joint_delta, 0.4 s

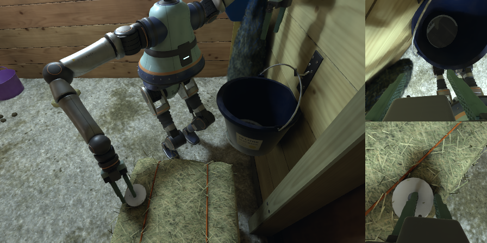R joints 88 86 -123 89 -107 23 -154, 447 -556 738, 55 -9 -83, -16 -99 1, 31. L joints 138 47 -115 97 123 -98 46, 406 244 1079, 0 0 -100, 0 -100 0, 80. Torso joints 274. Camera 783 -495 1396, -56 37 -74, 62 78 -8

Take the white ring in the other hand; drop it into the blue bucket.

R541547552560499599479491 L489492524515522539538485
